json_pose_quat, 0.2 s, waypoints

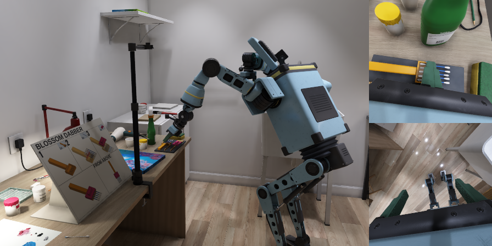R 363 43 298, 0 0 -100, 0 -100 0, 110. L 498 620 32, 56 32 -76, 50 -87 1, 0. Base. Camera -957 1633 556, 76 -61 -23, -62 -78 -1
{"right": {"position": [0.363, 0.043, 0.298], "rotation": [0.001, -1.000, 0.000, 0.000], "gripper": 0.110}, "left": {"position": [0.498, 0.620, 0.032], "rotation": [0.084, -0.907, -0.244, -0.333], "gripper": 0.000}, "base": [0.000, 0.000, 0.000]}

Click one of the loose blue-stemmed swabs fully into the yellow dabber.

{"left": {"position": [0.498, 0.622, 0.028], "rotation": [0.084, -0.907, -0.244, -0.332]}}
